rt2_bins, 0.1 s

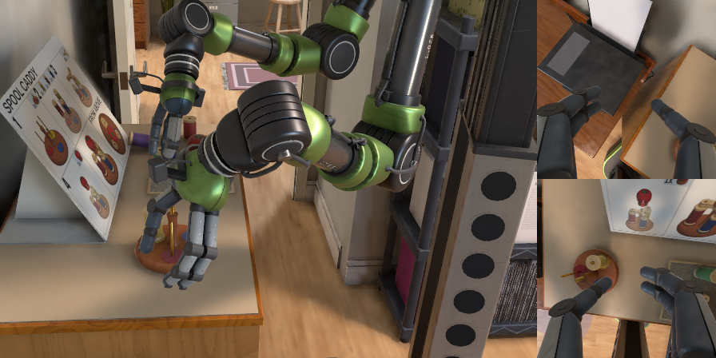R 499 241 1131, 22 16 -96, 45 -89 -4, 38, tips 0 -29 146, 12 27 146, -12 27 147. L 387 583 1158, 35 35 -87, 71 -71 0, 67, tips 0 43 145, 12 -42 146, -12 -42 146. Base. Camera 173 1203 1629, 12 -87 -47, -99 -16 5

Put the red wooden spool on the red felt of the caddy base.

0 131 109 127 127 126 128 178 128 128 128 128 128 128 128 128 128 128 128 128 128 128 128 118 128 128 128 128 128 128 128 128 128 128 128 128
